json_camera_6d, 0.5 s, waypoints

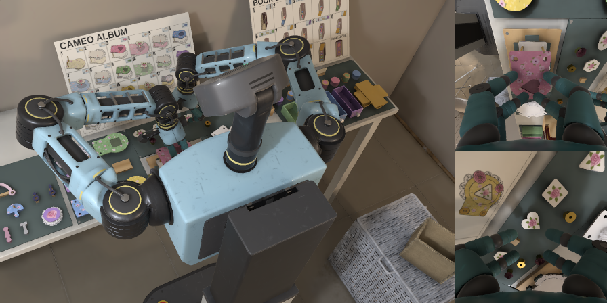R -137 -115 1518, -10 56 82, 92 36 -13, 36, tips 19 -25 110, 19 26 111, -19 26 111, -19 -26 111. L -151 -10 1366, 7 52 85, -46 -75 48, 37, tips 19 26 131, 19 -28 131, -19 -11 127, -19 11 127. Base. Camera 1204, 12 -59 -80
{"right": {"position": [-0.137, -0.115, 1.518], "rotation": [0.372, -0.744, 0.556, 0.922, 0.363, -0.131], "gripper": 0.036, "thumb": [0.019, -0.025, 0.110], "index": [0.019, 0.026, 0.111], "middle": [-0.019, 0.026, 0.111], "ring": [-0.019, -0.026, 0.111]}, "left": {"position": [-0.151, -0.010, 1.366], "rotation": [-0.887, 0.423, -0.188, -0.458, -0.745, 0.485], "gripper": 0.037, "thumb": [0.019, 0.026, 0.131], "index": [0.019, -0.028, 0.131], "middle": [-0.019, -0.011, 0.127], "ring": [-0.019, 0.011, 0.127]}, "base": [0.000, 0.000, 0.000]}

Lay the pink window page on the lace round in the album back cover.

{"right": {"position": [-0.127, -0.139, 1.546], "rotation": [0.246, -0.814, 0.526, 0.964, 0.261, -0.047], "gripper": 0.033, "thumb": [0.019, -0.025, 0.109], "index": [0.019, 0.025, 0.110], "middle": [-0.019, 0.025, 0.109], "ring": [-0.019, -0.025, 0.109]}, "left": {"position": [-0.141, -0.014, 1.370], "rotation": [-0.886, 0.427, -0.182, -0.459, -0.747, 0.481], "gripper": 0.022, "thumb": [0.019, 0.016, 0.128], "index": [0.019, -0.010, 0.126], "middle": [-0.019, -0.010, 0.127], "ring": [-0.019, 0.010, 0.127]}, "base": [0.000, 0.000, 0.000]}
